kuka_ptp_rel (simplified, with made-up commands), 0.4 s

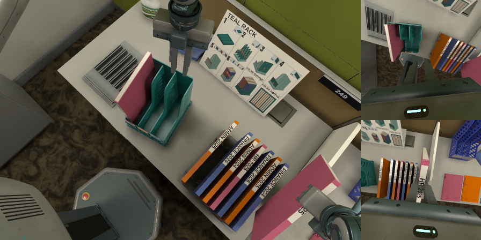R joints 102 60 -99 104 -94 77 38, 655 -375 470, 29 3 -96, 12 -99 0, 18. L joints 103 28 -94 88 -67 92 -85, 612 106 524, -17 -11 -98, 57 -82 0, 22. Torso joints 905. Camera 413 -141 1139, 17 21 -96, 77 -63 0

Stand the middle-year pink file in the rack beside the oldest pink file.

R: PTP_REL {A1 6.19, A2 4.04, A3 3.65, A4 6.89, A5 -0.86, A6 -0.20, A7 1.97}
R: GRIP(0.0)
L: PTP_REL {A1 2.57, A2 -10.45, A3 2.96, A4 -18.33, A5 5.56, A6 5.68, A7 0.50}
